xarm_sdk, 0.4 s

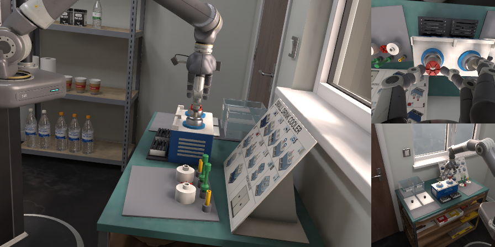R 630 290 209, -1 2 -100, -41 91 2, 35, tips 0 -31 176, 30 106 171, 0 28 178, -30 107 171. Base. Camera 1107 -781 507, -41 86 -31, 88 46 11
arm.set_servo_cartesian([630.3, 289.9, 209.0, 178.8, 0.1, -155.8])
arm.set_gripper_position(196)
arm.move_thumb(0.0, -30.9, 175.7)
arm.move_index(30.3, 106.4, 170.7)
arm.move_middle(0.0, 27.5, 177.8)
arm.move_ring(-30.3, 107.1, 170.8)
base.move(0.0, 0.0, 0.0)

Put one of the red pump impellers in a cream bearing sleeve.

arm.set_servo_cartesian([629.5, 289.5, 205.7, 178.3, 0.0, -155.8])
arm.set_gripper_position(114)
arm.move_thumb(0.0, -26.9, 174.7)
arm.move_index(30.3, 107.1, 170.1)
arm.move_middle(0.0, 21.7, 176.4)
arm.move_ring(-30.3, 112.6, 166.8)
